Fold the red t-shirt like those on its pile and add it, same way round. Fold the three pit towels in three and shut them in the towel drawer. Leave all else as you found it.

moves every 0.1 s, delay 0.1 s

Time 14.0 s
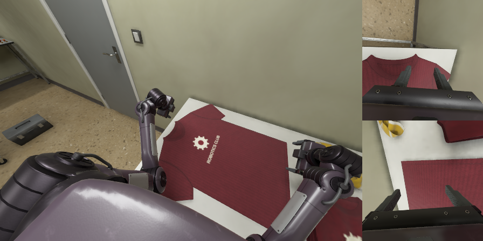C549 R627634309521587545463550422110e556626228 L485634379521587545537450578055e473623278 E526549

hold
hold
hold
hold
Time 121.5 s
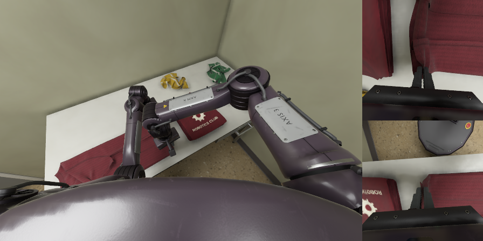C558 R486655307515599509416517449005e541555308 L456655353514599509415517450004e456621260 E500557

R499497497e495495499 L499497498
hold
hold
hold
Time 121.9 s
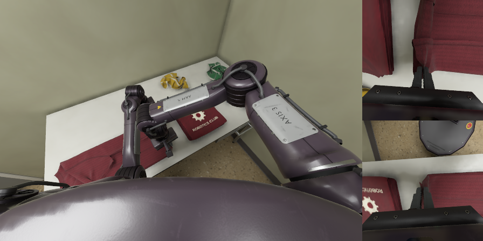C558 R486655306515598509416518449005e540554307 L456655353515598509415518450004e456621259 E500557

hold
hold
hold
hold
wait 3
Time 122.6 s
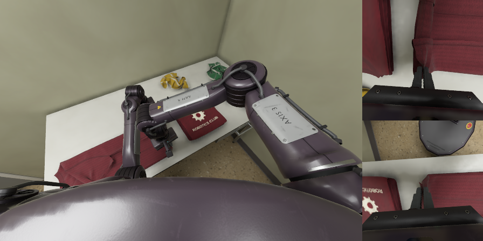C558 R486655306515598509416518449005e540554307 L456655353515598509415518450004e456621259 E500557

hold
hold
hold
R501500499500501500490
hold
R501499499
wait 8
R501500500 L501499500
R501500502 L501499501 B498501500
